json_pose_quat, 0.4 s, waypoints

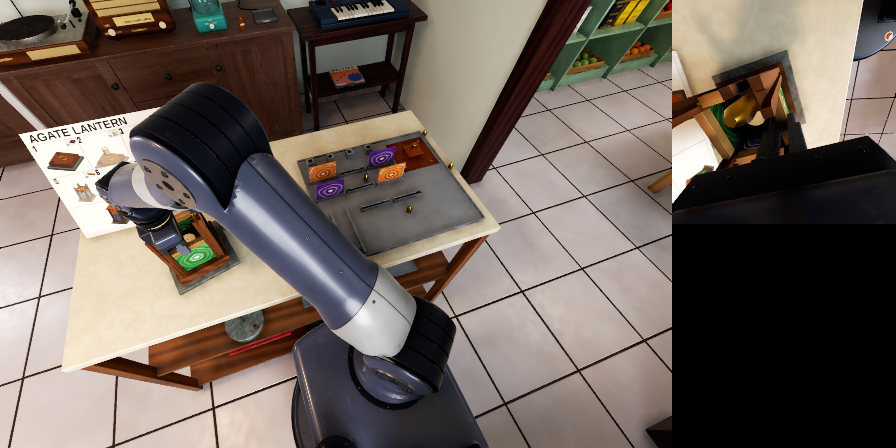R 447 363 133, 0 -1 -100, -97 -25 0, 13. Base. Camera 7 132 757, 52 -18 -84, -33 -94 0
{"arm": {"position": [0.447, 0.363, 0.133], "rotation": [0.004, 0.789, -0.614, 0.005], "gripper": 0.013}, "base": [0.000, 0.000, 0.000]}

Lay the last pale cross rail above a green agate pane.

{"arm": {"position": [0.446, 0.362, 0.130], "gripper": 0.000}}
